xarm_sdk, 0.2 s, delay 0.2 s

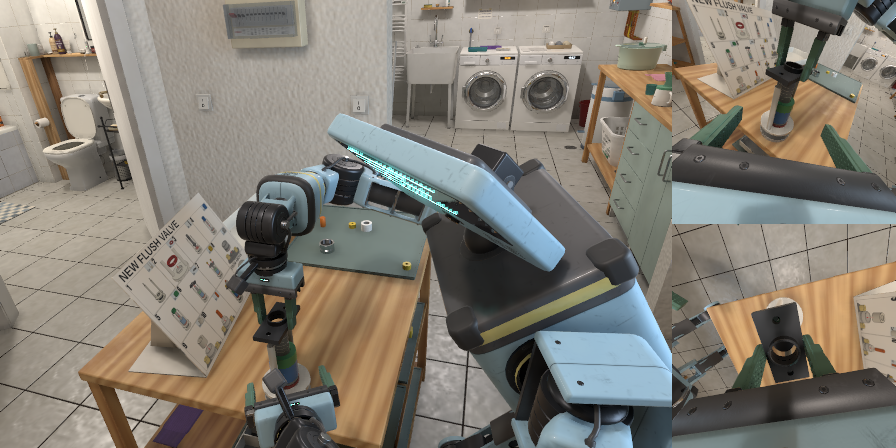R 506 -19 1002, 1 1 -100, 97 -24 0, 51. L 468 114 978, 28 -91 -30, -95 -30 2, 110. Base. Camera 327 641 1553, 7 -88 -47, -100 -5 -6
right.set_servo_cartesian([506.1, -19.5, 1001.6, 179.9, -0.6, 76.0])
right.set_gripper_position(393)
left.set_servo_cartesian([467.5, 114.0, 977.8, 176.5, -72.6, -69.2])
left.set_gripper_position(850)
base.move(0.0, 0.0, 0.0)

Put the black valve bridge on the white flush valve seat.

right.set_servo_cartesian([505.8, -19.5, 991.4, 179.9, -0.6, 76.0])
right.set_gripper_position(306)
left.set_servo_cartesian([467.5, 113.8, 977.9, 176.5, -72.6, -69.3])
base.move(0.0, 0.1, 0.0)
